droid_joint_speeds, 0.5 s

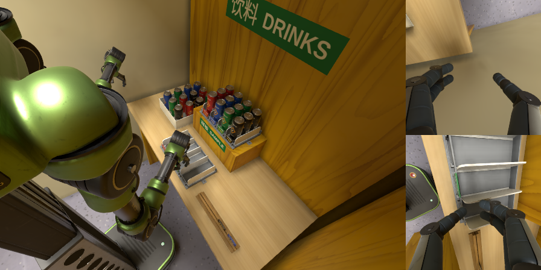R joints -22 -6 104 16 -112 42, 415 -79 108, 35 -4 -94, 90 -27 34, 22, tips 0 -20 145, 12 19 146, -12 19 147. L joints 34 26 78 -40 -103 -73, 515 601 212, 19 18 -97, -82 58 -5, 72, tips 0 45 146, 12 -44 146, -12 -44 147. Torso joints 813. Base. Camera 45 -471 1010, 52 38 -77, 65 -76 6

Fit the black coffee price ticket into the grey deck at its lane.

[0.82, -0.30, 0.25, -0.31, -0.01, -0.88, 0.83, 0.000, 0.000, 0.000, 0.000, 0.000, 0.000, 0.000, 0.000, 0.000, 0.00, 0.00, 0.00, 0.00, 0.00, 0.00, 0.42, 0.000, 0.000, 0.000, 0.000, 0.000, 0.000, 0.000, 0.000, 0.000, 0.000, 0.000, 0.000, 0.000]
